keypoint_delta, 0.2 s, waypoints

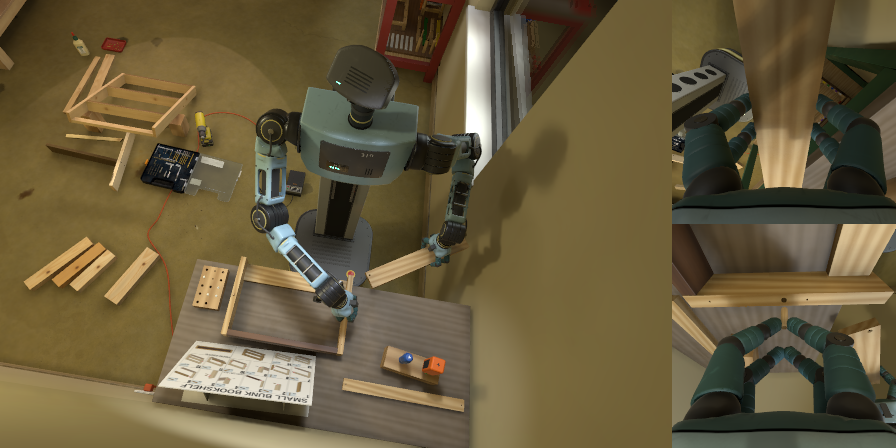R 154 1311 259, 36 93 -6, 16 0 99, 3, tips 19 -9 131, 19 10 131, -19 6 130, -19 -6 130. L 481 1372 493, 0 100 1, 40 1 -92, 56, tips 19 36 131, 19 -37 131, -19 -37 131, -19 36 131. Base. Camera 1441, 7 91 40, 100 -8 0

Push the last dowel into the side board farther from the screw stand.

R507514499503499506500499497t500505498i500492497m500494497r500506497 L499499500494500514506500487t500456483i500561456m500562458r500439459 B500500500
